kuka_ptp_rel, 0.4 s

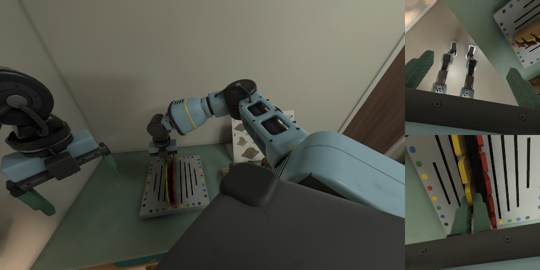R joints -60 139 57 88 100 -67 81, 536 -294 158, 3 -3 -100, -64 -77 0, 5. L joints 115 6 -78 86 -81 104 -98, 431 -31 358, 0 0 -100, 0 -100 0, 110. Torso joints 484. Base. Head -49 34. Camera 116 -67 624, 54 -62 -56, -75 -66 0

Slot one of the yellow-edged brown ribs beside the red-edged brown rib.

R: PTP_REL {A1 -0.46, A2 0.69, A3 -0.85, A4 -0.69, A5 1.30, A6 0.46, A7 -0.77}
R: GRIP(0.0)
L: PTP_REL {A1 -0.26, A2 0.03, A3 -0.12, A4 -0.07, A5 -0.08, A6 -0.12, A7 -0.13}
SET_torso({t1 1.0})
